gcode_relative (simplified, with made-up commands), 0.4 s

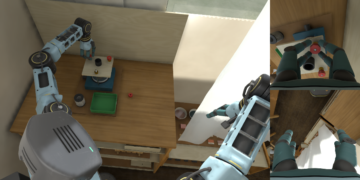R 560 -108 475, 0 0 -100, 0 100 0, 112, tips 19 -66 131, 19 66 131, -19 66 131, -19 -66 131. L 357 685 201, 0 0 -100, 74 68 0, 16, tips 19 16 131, 19 -16 131, -19 -16 131, -19 17 131. Base. Camera 137 -150 1052, 33 46 -82, 86 -51 5

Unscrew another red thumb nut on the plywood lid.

T2 G91 G1 X0.6 Y0.3 Z0.5 A-0.2 B0.2 C0.6 S7.8
T2 M100 (thumb) 0.5 -6.6 -0.1
T2 M100 (index) 0.0 5.9 0.0
T2 M100 (middle) 0.0 5.7 0.0
T2 M100 (ring) 0.0 -6.0 -0.2
